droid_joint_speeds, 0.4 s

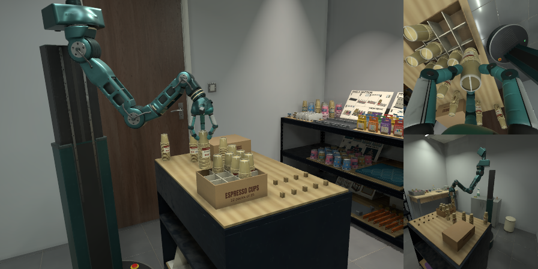R joints -42 28 103 -16 -94 -161, 454 293 269, -1 0 -100, -96 -27 1, 37, tips 0 -27 152, 23 13 152, -23 14 152. Torso joints 826. Base. Camera 1293 -519 534, -70 68 -22, 70 71 -5

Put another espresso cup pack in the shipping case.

[0.04, -0.02, -0.08, 0.01, 0.10, 0.02, 0.85, 0.000, 0.000, 0.000, 0.000, 0.000, 0.000, 0.000, 0.000, 0.000, 0.000, 0.000, 0.000, 0.000]
